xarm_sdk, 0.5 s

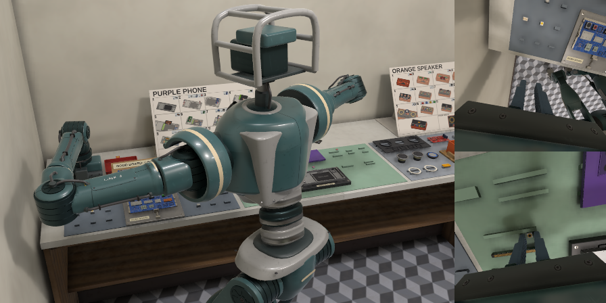R 263 -325 17, 1 0 -100, -45 -89 -1, 17. L 398 332 156, -1 0 -100, -50 -87 0, 18. Base. Camera -716 888 953, 61 -63 -48, -71 -70 1
right.set_servo_cartesian([263.1, -324.5, 17.1, -179.6, -0.5, -26.6])
right.set_gripper_position(129)
left.set_servo_cartesian([398.3, 331.9, 156.2, 179.7, 0.5, -29.7])
left.set_gripper_position(141)
base.move(0.0, 0.0, 0.0)

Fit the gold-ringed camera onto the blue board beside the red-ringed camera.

right.set_servo_cartesian([263.2, -324.5, 8.1, -179.6, -0.4, -26.4])
base.move(0.2, 0.0, 0.0)
